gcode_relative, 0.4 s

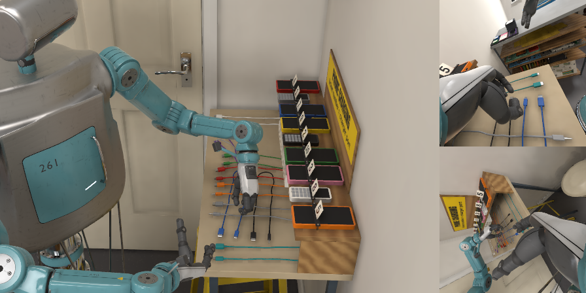R 432 125 201, -59 78 20, 35 48 -80, 96, tips 15 -12 123, 21 106 124, 4 106 125. L 357 374 80, -12 -23 -97, -89 47 0, 7, tips 18 -31 106, 18 -63 108, 7 -43 74. Base. Camera 1081 -513 1072, -55 62 -56, 74 67 0

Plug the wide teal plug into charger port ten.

T2 G91 G1 X29.4 Y-42.1 Z-26.4 A-1.2 B0.5 C-16.4 S7.4
